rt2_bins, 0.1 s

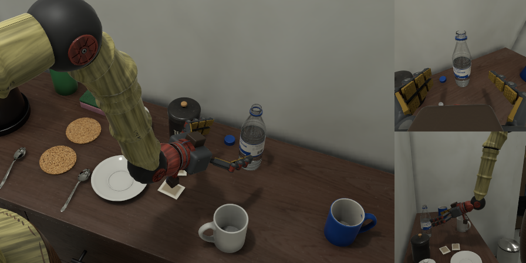R 655 211 141, 85 29 -43, 32 -95 0, 132. Camera 240 -531 1118, 27 61 -74, 92 -40 1

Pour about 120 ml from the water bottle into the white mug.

0 128 128 128 128 128 128 0
